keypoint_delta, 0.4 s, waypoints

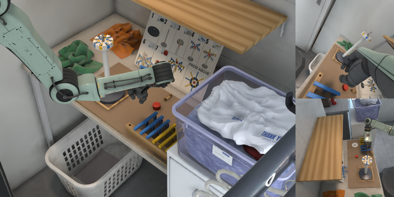R -78 1259 1371, -1 99 13, -64 -11 76, 19, tips 19 37 148, 30 75 150, 8 75 150, -13 49 80. Camera 1437, -2 68 73, 100 3 0

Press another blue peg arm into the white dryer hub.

R518565477491502487479501487t499500500r500500500
